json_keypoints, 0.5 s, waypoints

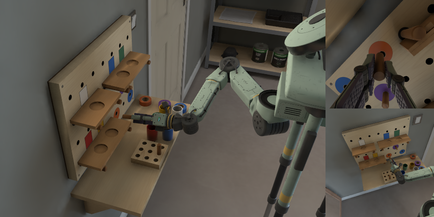R 783 44 143, 99 0 -13, 9 71 70, 17. Base. Camera 311 1156 1100, 24 -76 -60, -95 -31 2
{"arm": {"points": [664.4, 44.0, 158.4, 781.6, 31.0, 129.7, 785.0, 57.0, 155.4]}, "base": [0.0, 0.0, 0.000]}

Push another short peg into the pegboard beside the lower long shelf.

{"arm": {"points": [677.8, 42.7, 140.8, 797.9, 35.7, 134.1, 797.8, 50.0, 148.5]}}
